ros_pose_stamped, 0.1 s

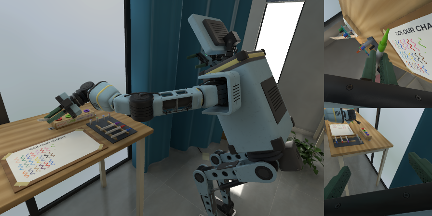R 435 -92 300, 46 86 -24, 86 -36 36, 110. L 560 791 105, 8 89 -45, -75 -24 -62, 9. Base. Camera -231 972 472, 60 -70 -40, -74 -67 6
right_pose: {position: {x: 0.4346, y: -0.0925, z: 0.2998}, orientation: {x: -0.586, y: -0.527, z: -0.578, w: 0.210}}
right_gripper: {position: 0.1100}
left_pose: {position: {x: 0.5599, y: 0.7913, z: 0.1051}, orientation: {x: -0.766, y: 0.371, z: 0.184, w: 0.492}}
left_gripper: {position: 0.0092}
base: {forward: 0.0000, left: 0.0000, turn_left: 0.000}

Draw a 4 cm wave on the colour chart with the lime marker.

right_pose: {position: {x: 0.4345, y: -0.0925, z: 0.2999}, orientation: {x: -0.586, y: -0.527, z: -0.578, w: 0.210}}
left_pose: {position: {x: 0.5735, y: 0.7635, z: 0.1089}, orientation: {x: -0.807, y: 0.253, z: 0.096, w: 0.525}}
left_gripper: {position: 0.0000}
